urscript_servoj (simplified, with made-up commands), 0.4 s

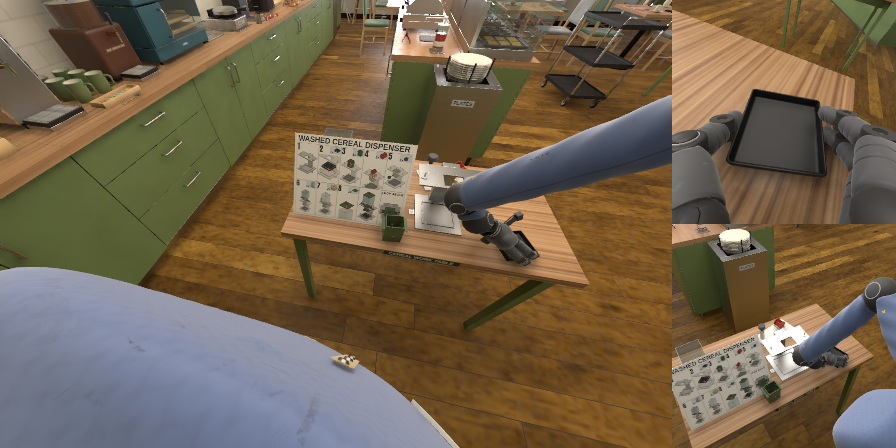R joints 105 0 -146 100 -80 -25 -35, 839 -205 25, 55 -61 -57, -70 -71 10, 101, tips 0 -66 177, 15 55 178, -15 61 178. Torso joints 635. Base. Camera 119 42 685, 50 37 -78, 59 -81 0
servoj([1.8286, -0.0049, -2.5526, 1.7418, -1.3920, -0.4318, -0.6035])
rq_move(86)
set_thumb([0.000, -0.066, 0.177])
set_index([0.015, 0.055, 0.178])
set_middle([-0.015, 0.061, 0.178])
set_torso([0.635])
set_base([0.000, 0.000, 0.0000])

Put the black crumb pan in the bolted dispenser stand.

servoj([1.8907, 0.0210, -2.5424, 1.8666, -1.3418, -0.5206, -0.6674])
rq_move(122)
set_thumb([0.000, -0.050, 0.177])
set_index([0.015, 0.044, 0.177])
set_middle([-0.015, 0.045, 0.178])
set_base([0.000, 0.000, -0.0003])
